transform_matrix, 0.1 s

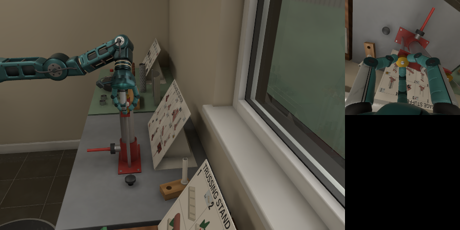R 605 -284 289, 0 0 -100, 40 92 0, 25, tips 0 -21 151, 18 11 152, -18 10 151. Base. Camera 328 -1261 766, 40 80 -45, 90 -44 1
matrix: -0.916 0.401 0.001 0.605 0.401 0.916 -0.002 -0.284 -0.002 -0.001 -1.000 0.289; gripper: 0.025; thumb: 0.000 -0.021 0.151; index: 0.018 0.011 0.152; middle: -0.018 0.010 0.151
base: 0.000 0.000 0.000

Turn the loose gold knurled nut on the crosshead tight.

matrix: -0.939 0.345 0.003 0.605 0.345 0.939 0.007 -0.284 -0.001 0.007 -1.000 0.290; thumb: 0.000 -0.022 0.151; index: 0.019 0.010 0.152
